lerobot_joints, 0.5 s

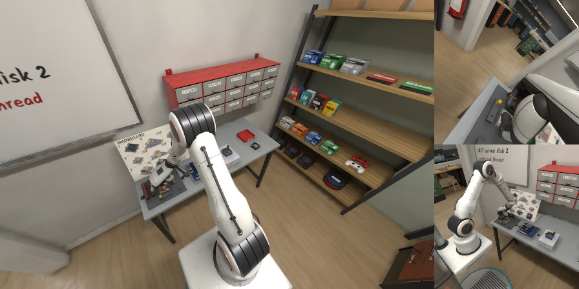R joints -2 37 111 -106 -51 53, 562 151 71, 11 1 -99, -2 100 0, 6, tips 24 47 155, 25 86 157, 9 62 105, -14 57 94, -30 55 85. Torso joints 578. Base. Camera 12 114 880, 61 -38 -70, -52 -85 0
{"j1.pos": -1.8, "j2.pos": 37.1, "j3.pos": 110.6, "j4.pos": -106.0, "j5.pos": -51.2, "j6.pos": 52.7, "grip.pos": 4, "thumb_x.pos": 24.1, "thumb_y.pos": 46.9, "thumb_z.pos": 154.9, "index_x.pos": 25.0, "index_y.pos": 86.3, "index_z.pos": 156.5, "middle_x.pos": 9.1, "middle_y.pos": 61.8, "middle_z.pos": 105.2, "ring_x.pos": -13.7, "ring_y.pos": 57.1, "ring_z.pos": 93.7, "little_x.pos": -30.5, "little_y.pos": 55.4, "little_z.pos": 84.7, "t1.pos": 578.1, "forward.pos": 0.0, "left.pos": 0.0, "turn_left.pos": 0.0}

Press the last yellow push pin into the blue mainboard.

{"j1.pos": -6.6, "j2.pos": 37.1, "j3.pos": 111.3, "j4.pos": -102.8, "j5.pos": -48.9, "j6.pos": 52.8, "grip.pos": 4, "thumb_x.pos": 24.2, "thumb_y.pos": 47.4, "thumb_z.pos": 154.8, "index_x.pos": 25.0, "index_y.pos": 85.8, "index_z.pos": 156.3, "middle_x.pos": 9.0, "middle_y.pos": 62.1, "middle_z.pos": 105.6, "ring_x.pos": -13.8, "ring_y.pos": 57.2, "ring_z.pos": 93.1, "little_x.pos": -30.2, "little_y.pos": 55.4, "little_z.pos": 84.7, "t1.pos": 578.0, "forward.pos": 0.0, "left.pos": -0.1, "turn_left.pos": 0.0}
